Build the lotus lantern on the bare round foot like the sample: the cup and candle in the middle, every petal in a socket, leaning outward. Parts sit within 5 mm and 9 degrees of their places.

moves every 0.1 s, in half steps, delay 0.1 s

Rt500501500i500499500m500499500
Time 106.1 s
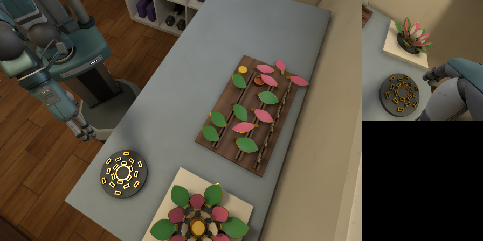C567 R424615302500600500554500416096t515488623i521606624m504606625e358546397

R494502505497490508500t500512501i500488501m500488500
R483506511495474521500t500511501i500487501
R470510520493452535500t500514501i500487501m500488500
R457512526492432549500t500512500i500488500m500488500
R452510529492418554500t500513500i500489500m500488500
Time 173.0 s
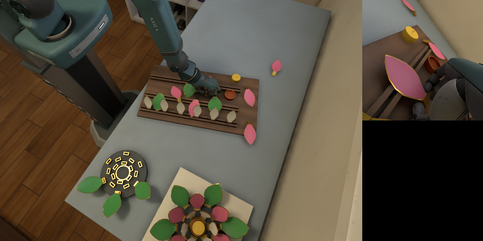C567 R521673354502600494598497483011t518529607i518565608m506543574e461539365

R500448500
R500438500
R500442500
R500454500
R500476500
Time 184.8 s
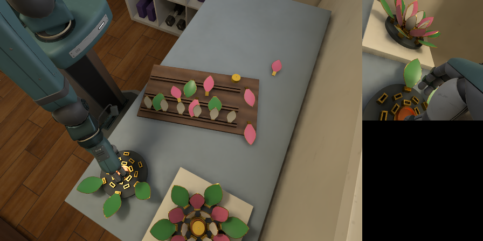C567 R447645276500600500546500411050t515514624i521580625m504579625e412514333

R609474581502470499500
R612482586502468499500
R611486589500468500500
R611492594500468500500
R611494594502468499500
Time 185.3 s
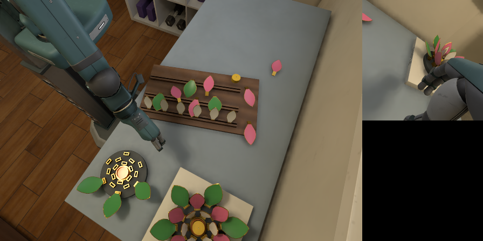C567 R474639298499600500569500428050t515514624i521579625m504579625e421509346

R610496596502468499500
R608498597501468497500
R608500600501470497500
R606500601502470499500
R606502601500470500500
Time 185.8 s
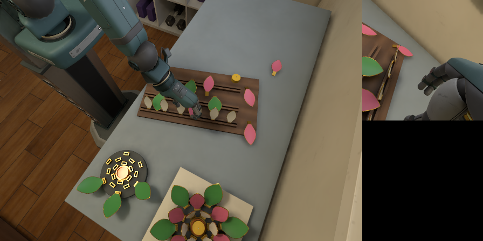C567 R501638322499600500587501450050t515514624i521579625m504579625e432511356

R606504601500472500500
R604506602501474497500
R602506603501476497500
R603508600502476499500
R603512600500476500500
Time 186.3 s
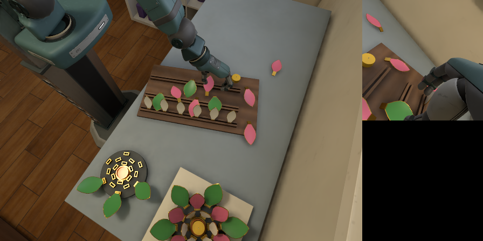C567 R527638347499600500596501473050t515514624i521579625m504579625e444516366

R603518600499478498500
R597526596501480497500
R582548581501484497500
R562568560502490499500
R535572534502494499500
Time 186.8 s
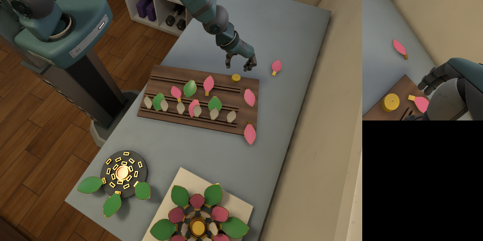C567 R551646370499600500600501490050t515514624i521579625m504579625e458530375

R512560514
R502536504
hold
R500502500
hold
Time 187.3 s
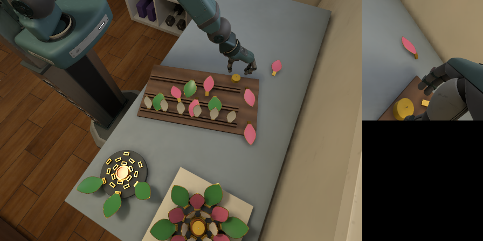C567 R554657373499600500600501492050t515514624i521579625m504579625e464540377

R500504500t500504500i500497500m500497500
R502518499m500499500
R504536498t500503500i500497500m500497500
R505540497t500503500i500498500m500499500
R502538499t500499500i500499500m500501500
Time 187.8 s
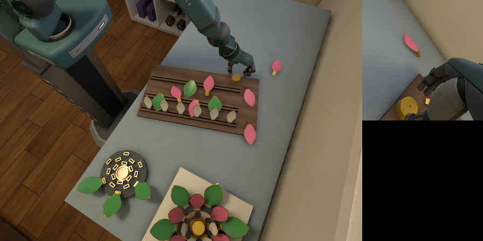C567 R554662373499600500600501492044t515517624i521576625m504577625e465543377

R500532500t500504500i500497500m500499500
R500528500t500499500i500500501
R500516500i500501500
Ri500501500
hold
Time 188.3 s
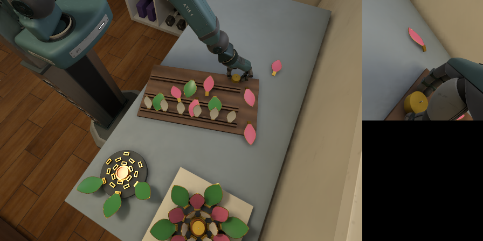C567 R554668373500600500600500492043t515518624i521576626m504576625e468549376

Rt500505500i500494500m500496500
Rt500505500
Ri500494500m500496500
Rt500504500i500494500m500496500
Rt500499500i500499500m500496500
Rm500496500
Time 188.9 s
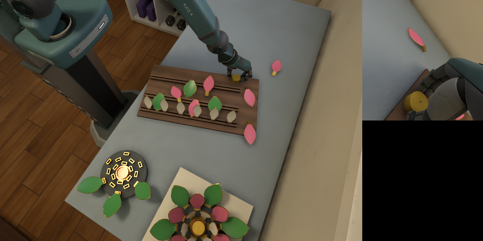C567 R554668373500600500600500492034t515521624i521570626m504571625e468549376

Rm500496500
Rt500503499i500497499m500501500
Rt500508499i500494499m500500499
Rt500506499i500496499
Rm500499500
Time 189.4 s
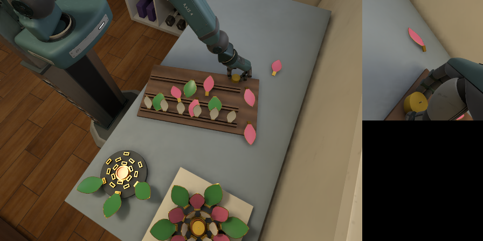C567 R554668373500600500600500492033t515521624i521568625m504569625e468549376

R500496500
R500490500
R500482500
R499476498500500500500
R499470498
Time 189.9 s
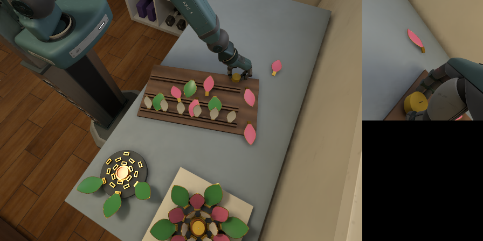C567 R554666373500600500600500492032t515521624i521568625m504569625e467547376

R500466500
R500476500
hold
hold
hold
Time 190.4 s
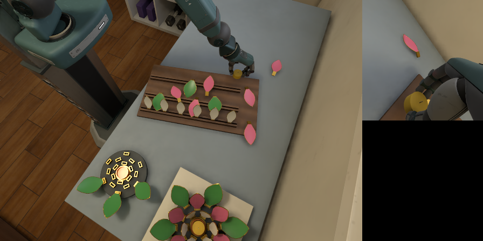C567 R554660373500600500600500492032t515521624i521568625m504569625e465543377

R493472495
R483444484500502500500
R458426461500508500500
R431426436500514500500
R413438419500518500500
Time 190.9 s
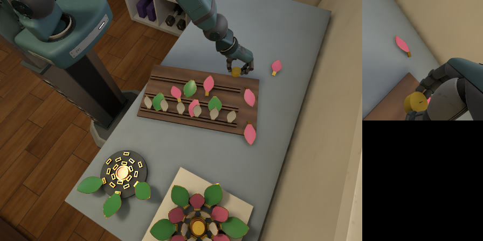C567 R548649367500600500599500488032t515521624i521568625m504569625e461534375

R403456408500520500500t501505499i499496499
R398470402501522502500m500498499
R397480400501524502500
R393486397501526502500
R392490396499526503500m500499500
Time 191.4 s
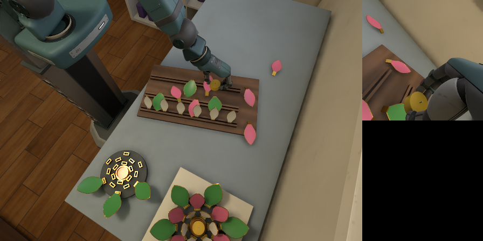C567 R523639343501600500595500468032t515521624i521568625m504568625e445517366

R392494396498528501500
R392498396498530501500
R391502397501530502500
R391502397499532503500
R389504398498532501500
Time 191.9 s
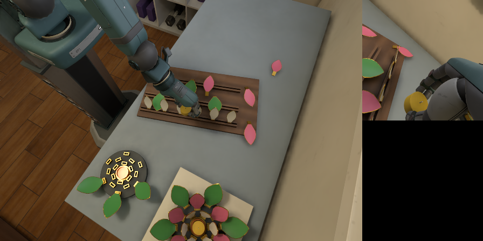C567 R496638318500600501583500445032t515521624i521568625m504569625e432511356

R387504398498534501500
R385506399501534502500
R383506400499534503500
R383510403498534501500
R380514407498534501500
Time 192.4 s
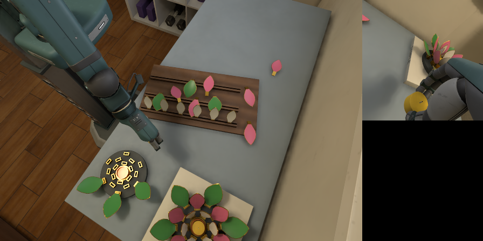C567 R468639293500600501563500422032t515521624i521568625m504569625e421509346

R378522407498534501500
R384532414498532501500
R409556432500524500500
R440578457501516502500
R467576479
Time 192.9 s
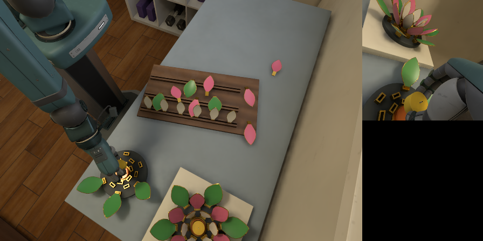C567 R442649273500600501540500409032t515521624i521568625m504569625e412514333

R485558492498502501500
R494530496
hold
hold
R498500501
R500502500
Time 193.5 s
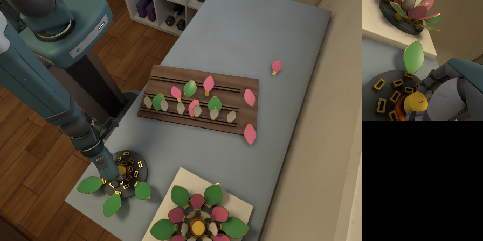C567 R439659271500600500539500408032t515521624i521568625m504569625e413523324

R501510497
R501516497
R499518498
R500516500
hold
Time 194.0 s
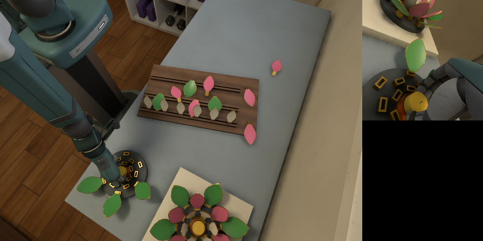C567 R439662270500600500539500408032t515521624i521568625m504569625e414525322

Rt500504500i500497500
R500500500t500501500i500499500
Rt500499500i500501500m500501500
Rt500497500i500503500m500504500
Rt500497500i500504500
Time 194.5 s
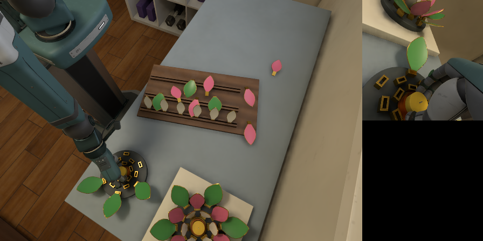C567 R439663270500600500539500408033t515520624i521569625m504569625e414526321

hold
Rt501500500i500503500m500503500
Rt500501500i500502500
hold
Ri500501500m500501500
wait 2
R500478500t500497500i500503500m500503500
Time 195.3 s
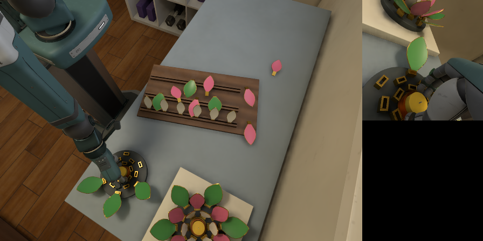C567 R439663270500600500539500408041t515519624i521574626m504575625e414526321

R501454502t500506500i500493500m500494500
R502428508501496502500t500502500i500498500m500499500
R507414521502486508500t500506499i500496499m500498499
R524422555503458523500t500504500i500494500m500495500
R538442591506430538500i500495500m500495500
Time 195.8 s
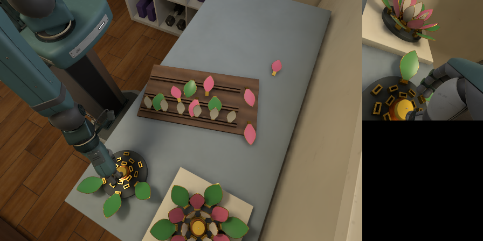C567 R440647274495600500546502411034t515523624i521571625m504573625e411516330

R542466609507416544500m500494500
R540484612507410544500t500503500i500496500m500495500
R538494613506406542500t500504500m500495500
R535496612507404539500
R533498609505404536500t500499500m500501500
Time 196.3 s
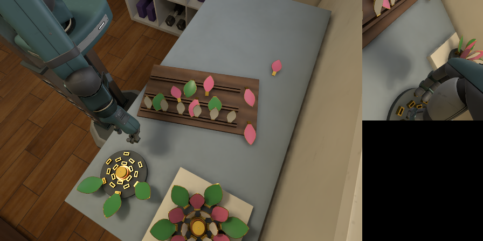C567 R448640301462591485590532469022t515527624i521564626m504564625e414506348

R531500603506404533500t500503499i500496499m500499500
R528500603505404531500t500502500i500499500
R526498599506402529500t500503500i500498500
R523496596506402529500t500504499i500498499
R520498591507402528500t500500501i500501500
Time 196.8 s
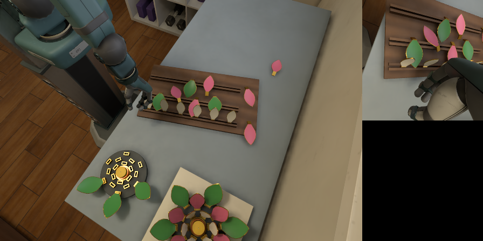C567 R454638326465581453569556546017t515530624i521562625m504563625e419503359

R518504583507408523500
R513512570507420519500t500499501
R507530539505450513500
R502542508503482505500
R500532496
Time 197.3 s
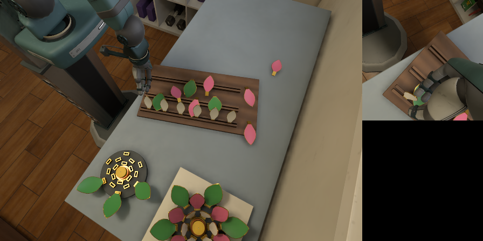C567 R458642342488580441516560578017t515530625i521563625m504563625e425504366

hold
hold
hold
R504516503
R507532505500502500500
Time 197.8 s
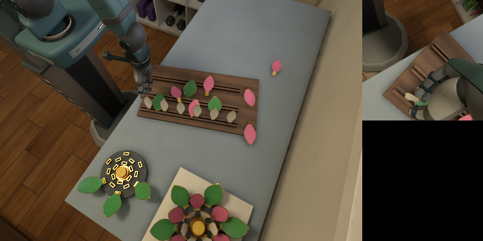C567 R458645341488580441516560578017t515531625i521563625m504563625e429506365

R507538505
R503536501
R500532496
R499528494
hold
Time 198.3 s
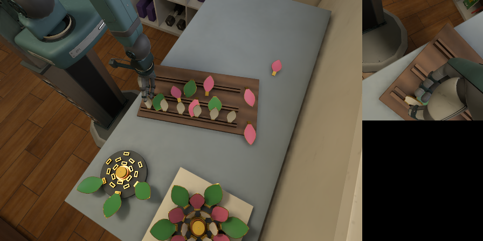C567 R459654341487580441517560578017t515531625i521563625m504563625e436512361

R500506500
hold
R500500500t500506500i500495500m500495500
hold
Rt500506500i500495500m500495500
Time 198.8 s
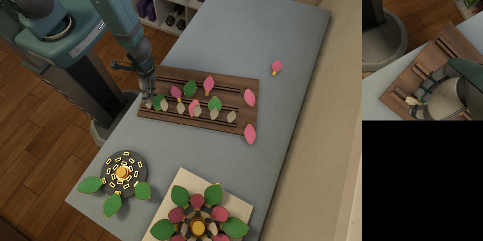C567 R459656341487580441517560578013t515533625i521561625m504561625e438513361

Rt500505500i500495500m500495500
Rt500505500i500495500m500495500
Rt500505500i500495500m500495500
Rt500503498i500498499m500499499
Rt500508497i500496498m500499498
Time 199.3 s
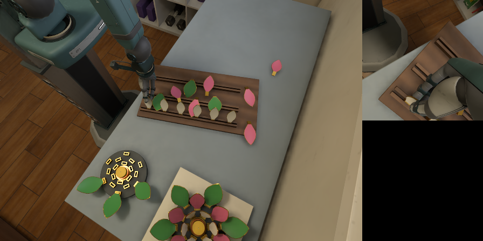C567 R459656341487580441517560578004t515537626i521556626m504556626e438513361

Rt500509496i500495497m500498498
Ri500494498m500497499
R499498498t500506498m500496499
R500492500
R500486500
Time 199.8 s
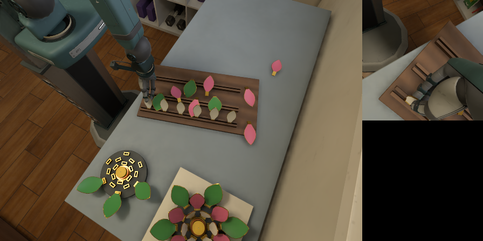C567 R459656341487580441517560578001t516540624i521556626m504556625e438513361

R499482498
R499478498
R500474500
R500478500
Rt501504499
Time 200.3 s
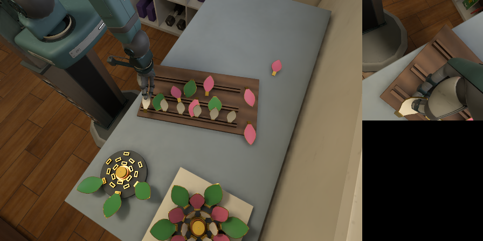C567 R459650341487580441517560578000t515541623i521554625m504555625e434510362

hold
hold
R495472498500512500500
R488444495500526500500
R477434487500556500500
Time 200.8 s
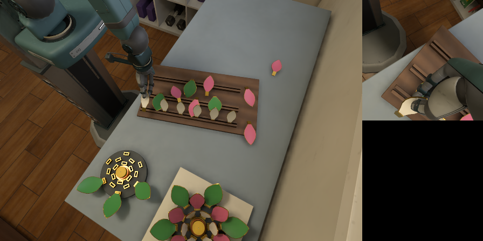C567 R458645341484580442522560577000t515540624i521554625m504555625e431508364

R471438479500584500500
R470452477500600500500
R470466477500604500500
R471476479501606502500
R476482479500606500500
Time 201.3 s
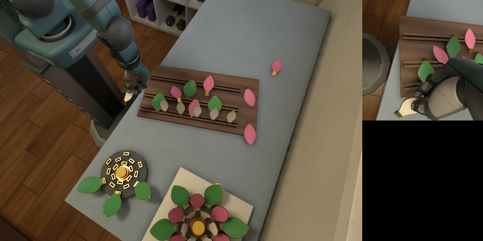C567 R449632337447580472571560538000t516540624i521554625m504555625e417501365

R479488477500604500500
R481490476500604500500
R484492472500606500500
R487494471500606500500
R487498466500604500500
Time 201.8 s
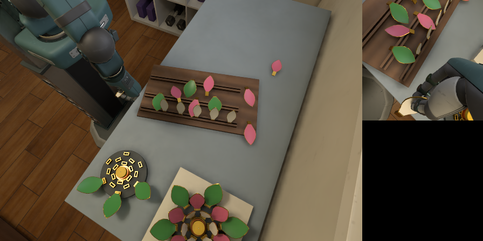C567 R444629332447580528571560463000t516540624i521554625m504555625e412500362

R488500463500604500500
R488500459500604500500
R486500455500604500500
R482500451499604498500
R480500447497604499500
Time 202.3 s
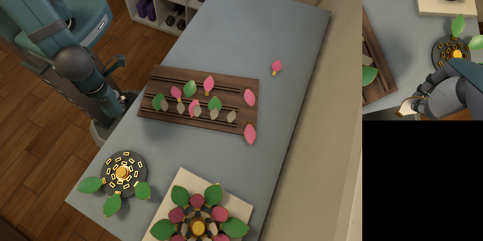C567 R442629323492580560510561421000t516540624i521554625m504555625e408500357

R477500447500604500500
R473502444500606500500
R468506442500606500500
R464506442500604500500
R457508443500604500500
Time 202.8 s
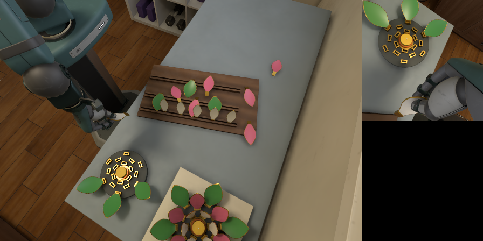C567 R437630307545580540440560447000t516540624i521554625m504555625e404501353

R454510445499604498500
R449514450499600498500
R450518456500594500500
R451522462500588500500m501497498
R455528469500578500500
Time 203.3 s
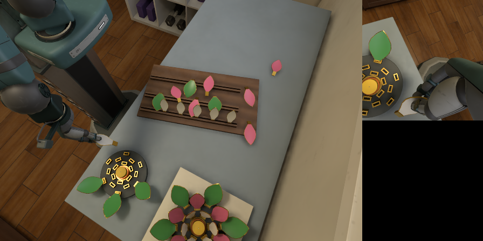C567 R425634291559580489421560514000t516540624i521554625m504555625e401503347

R463538476500564500500
R471546483500548500500
R486550489500526500500
R497546495
R506538495500502500500
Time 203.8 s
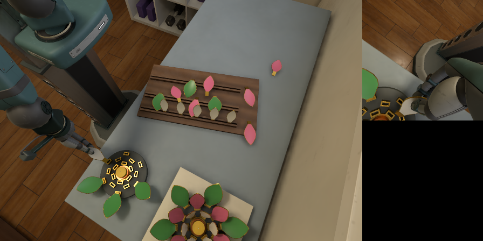C567 R418645285549580465435560547000t516540624i521554625m505554624e401508337

R510528493
R510522493
R509518495
hold
R502502499
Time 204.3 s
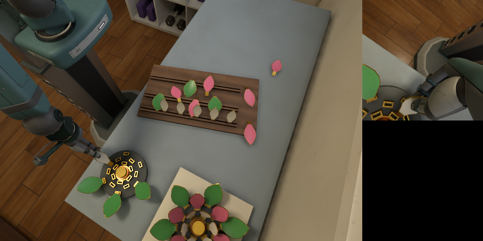C567 R420652284549580465435560547000t516540624i521554625m505554624e404513331

hold
hold
R501500497500498500500
R501502497
R500502496500498500500
R500504496
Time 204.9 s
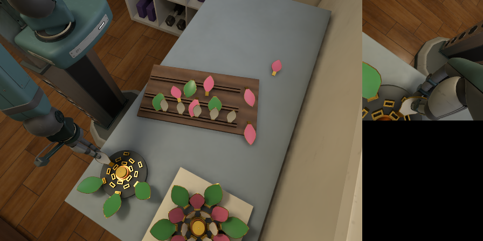C567 R420652283549580465435560546000t516540624i521554625m505554624e404514330

R503506496
R505510497
R507510496
R508510494
R508506494
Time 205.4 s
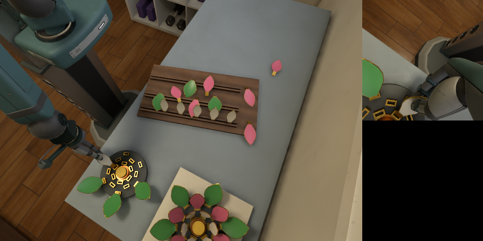C567 R421654282549580466435560546000t516540624i521554625m505554624e405516328

R506500495
R509496495
R512494492t502505499i499495498m500499500
R513492491
R515494490
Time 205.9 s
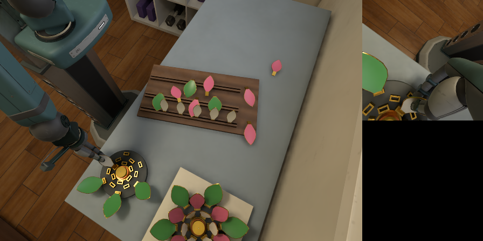C567 R423653281549580466435560546000t516540624i521554625m505554624e406516328

R517494489
R515496490
R513500491
R512502492t501508497i500496498
R508506494
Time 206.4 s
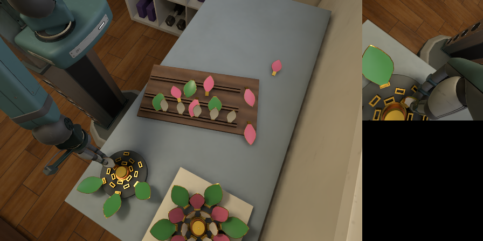C567 R427652278549580466435560546000t517539625i521554625m505554625e407516328

R504508495
R503506496t500505499m500497499
hold
hold
hold
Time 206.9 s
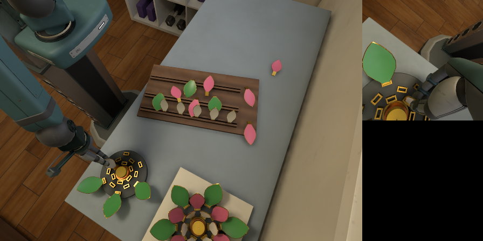C567 R428653278549580466434560546000t517539625i521554624m505555625e408518327

Rt499505498i500497499m500498499
Rt500502500i500499500m500499500
Rt500499500i500501500m500501500
Rt500497500i500503500m500503500
Rt500496499i500505500m500506500
Rt499494499i500506500
hold
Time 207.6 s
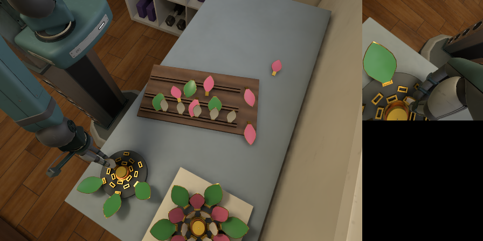C567 R428653278549580466435560546006t517536625i521557625m504558625e408518327

Rt498498500i500502501
R498496501t498497500i500503501m500503500
R496478505
R493458508500496500500
R500442513500486500500
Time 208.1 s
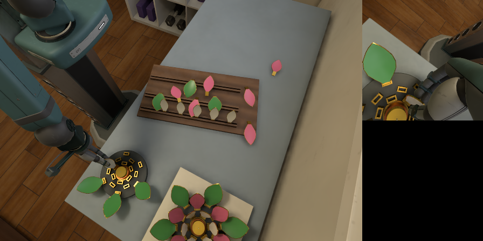C567 R428652278549580465435560546017t515531624i521562626m504563625e408516328

R513436520500470500500
R534450536500440500500
R553472551500410500500
R560486559500398500500
R555492564500394500500
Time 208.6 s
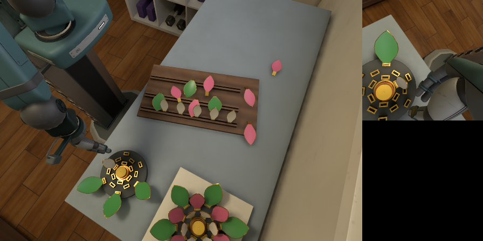C567 R434639287559580489422560515018t515530624i521563626m504564625e406508340

R550494567500394500500
R546496568500394500500
R541496567500394500500
R536496565500396500500
R530498563500396500500
